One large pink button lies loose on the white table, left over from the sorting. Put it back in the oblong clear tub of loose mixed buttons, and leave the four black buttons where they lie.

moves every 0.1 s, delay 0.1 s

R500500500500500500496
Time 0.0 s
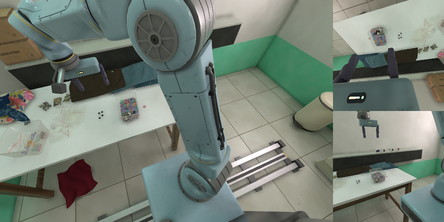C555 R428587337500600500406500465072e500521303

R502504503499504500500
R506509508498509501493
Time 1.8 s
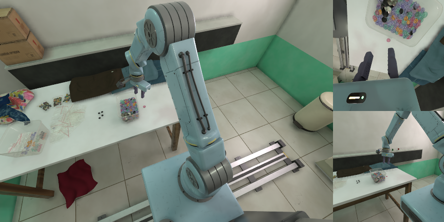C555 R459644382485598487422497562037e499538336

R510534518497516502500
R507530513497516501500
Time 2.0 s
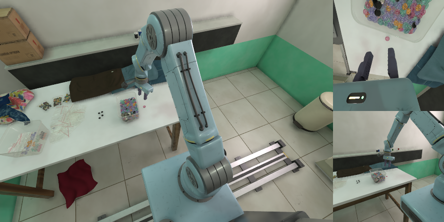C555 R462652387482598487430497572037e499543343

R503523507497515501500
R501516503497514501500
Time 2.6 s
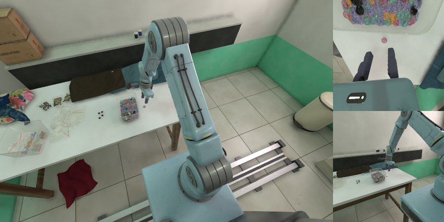C555 R463662390478597487449500586037e499550350

hold
R500505499
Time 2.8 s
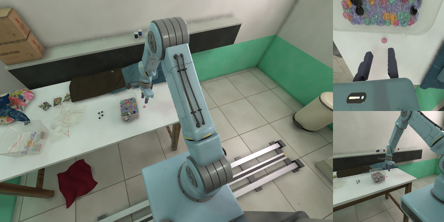C555 R463662390478597487449500586037e499550350

R499513499
R498520498
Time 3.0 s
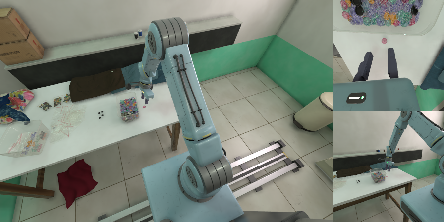C555 R463663390478597487449500586037e499551350

R497525498
R497525498
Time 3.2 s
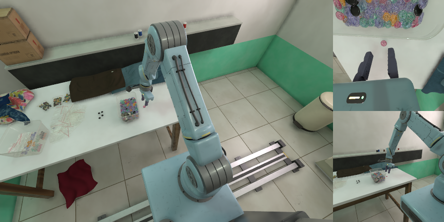C555 R463668389478597487449500586037e498553352

R497522498
R498516499
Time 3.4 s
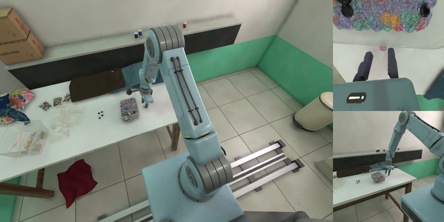C555 R462674389478597487449500586037e497557354

R499511500500500500485
R500506498
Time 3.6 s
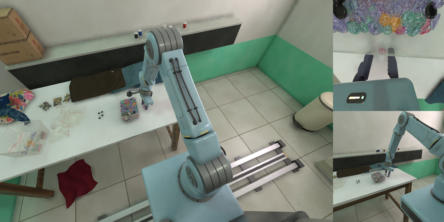C555 R461677389478597487449500586037e496560356

R501502497
R502500497
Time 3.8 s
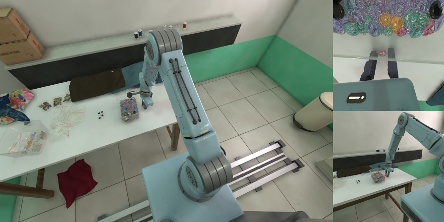C555 R462678388478597487449500586022e496561356

hold
hold
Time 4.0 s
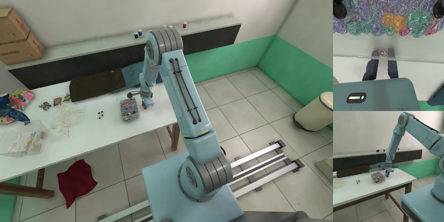C555 R462678387478597487449500586022e496560356

R500500500500500500478
hold
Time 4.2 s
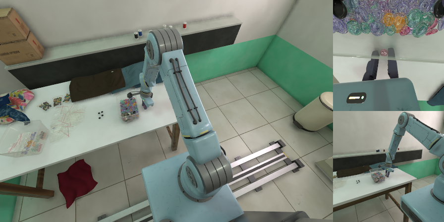C555 R462678387478597487449500586022e496560356

hold
hold
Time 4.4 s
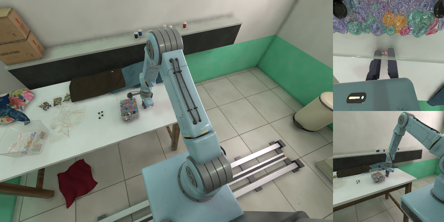C555 R462678387478597487449500586016e496560356

hold
hold
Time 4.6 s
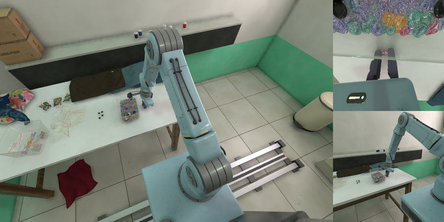C555 R462678387478597487449500586015e496560356

R501492501501500498500
R502483502502500497500
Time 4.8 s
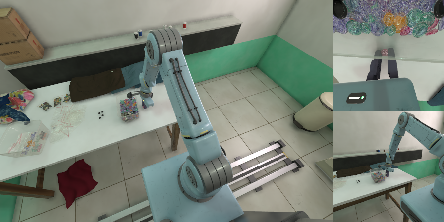C555 R462678387478597487449500586015e496560356

R502473501503500496500
R501466501503500496500e497476479
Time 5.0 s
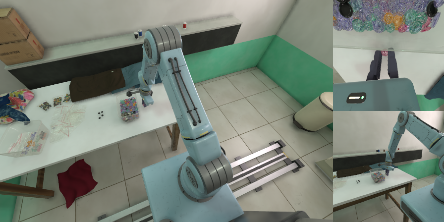C555 R463673388481597489449500586015e495557354

R496460499502500496500e496475476
R490458497502500495500e491477472
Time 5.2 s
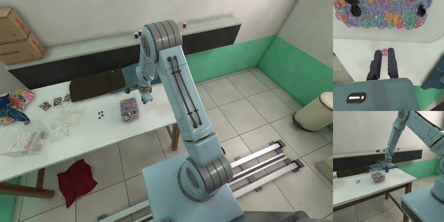C555 R463665388483598491449499586015e494552349

R478464493503500495500
R469474490503500495500
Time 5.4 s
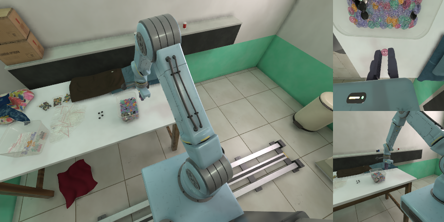C555 R460655387487599493449500586015e493547343

R465489488502500495500
R467502488502500496500
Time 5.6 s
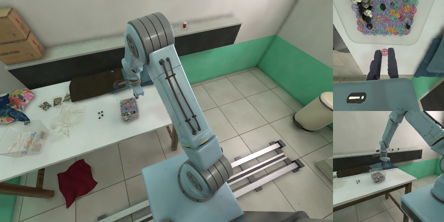C555 R452651385491599495449500586015e488544337

R473510490503500496500
R480512493503500496500
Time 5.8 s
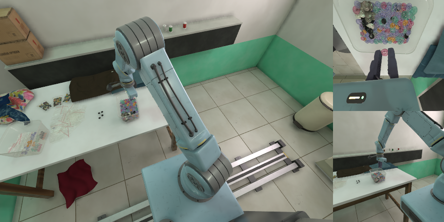C555 R445652382494600496449500586015e482546334

R487512496503500496500
R492509498502500497500
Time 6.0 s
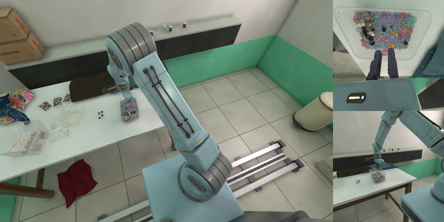C555 R442655381497600498449500586015e477548332

R497504498501500498500
R499502499
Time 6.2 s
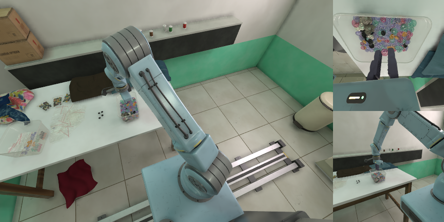C555 R440656381499600500449500586015e474550331

hold
hold
R500506500
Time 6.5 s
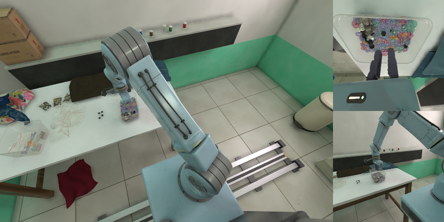C555 R440657380500600500449500586015e473550331

R500513500
R500518500
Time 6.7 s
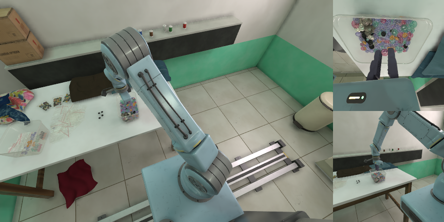C555 R440658381500600500449500586015e473550331

R500519500
R500517500
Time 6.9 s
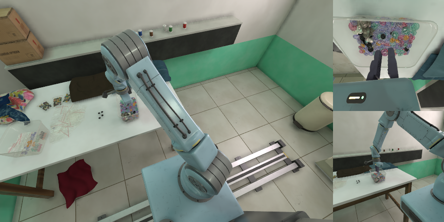C555 R440661381500600500449500586015e472553332

R501514500
R501511500
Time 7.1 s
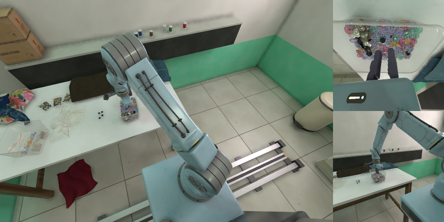C555 R440665380500600500449500586015e471555334

R500507500
R499503500
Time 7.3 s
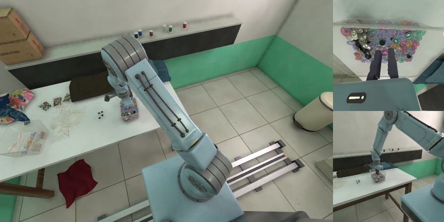C555 R440668380500600500449500586015e470556334

hold
R500500500
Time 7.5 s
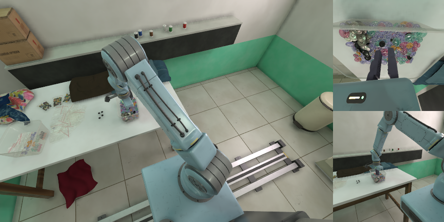C555 R440669381500600500449500586015e470557335

hold
R500500500500500500515
hold
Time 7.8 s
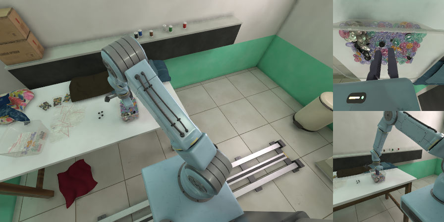C555 R440669381500600500449500586015e470557335

hold
hold
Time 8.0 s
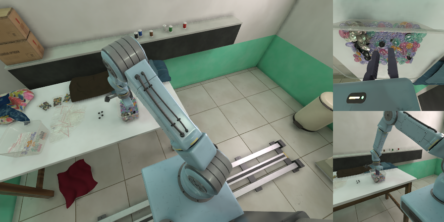C555 R440669381500600500449500586026e470557335

R500499500
R501492500
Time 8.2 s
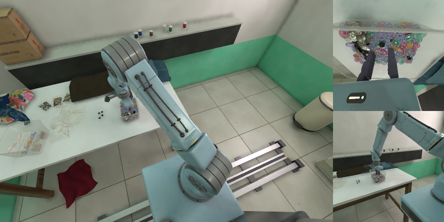C555 R440669381500600500449500586031e470557335

R501482500
R500470500
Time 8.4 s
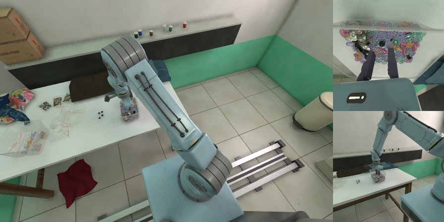C555 R440667380500600500449500586031e470556334

R499461500
R500457500
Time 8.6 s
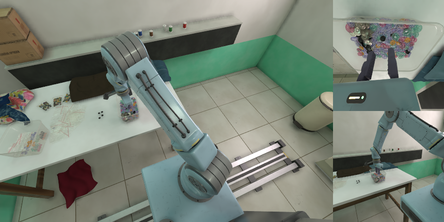C555 R440661380500600500449500586031e472552332

R500459500
R500467500
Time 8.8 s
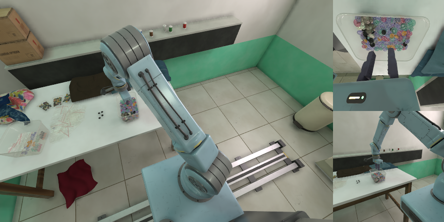C555 R440652380500600500449500586031e474547329

R500478500
R500489500
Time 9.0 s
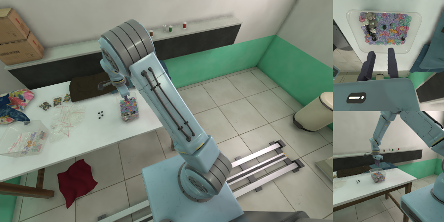C555 R440644381500600500449500586031e476544326

R500496500
hold
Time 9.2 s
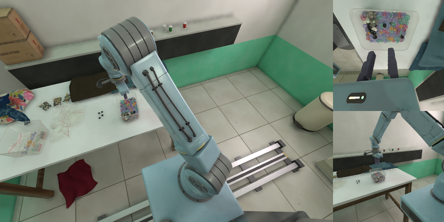C555 R440641381500600500449500586031e477543325

hold
hold
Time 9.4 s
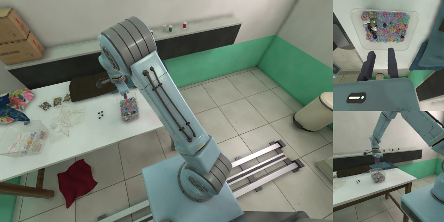C555 R440641380500600500449500586031e477543325

hold
hold
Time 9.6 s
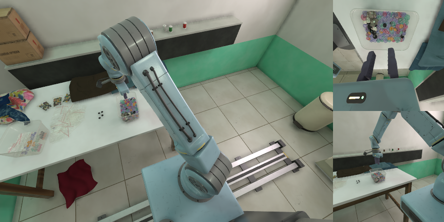C555 R440641380500600500449500586031e477543325

hold
hold
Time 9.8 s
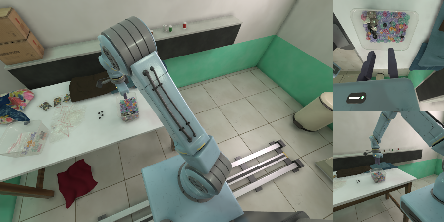C555 R440641381500600500449500586031e477543325

hold
hold
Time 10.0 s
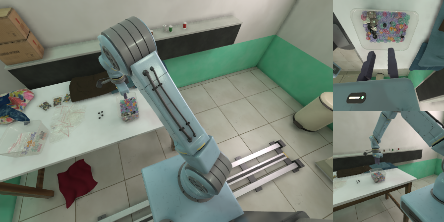C555 R440641380500600500449500586031e477543325

done
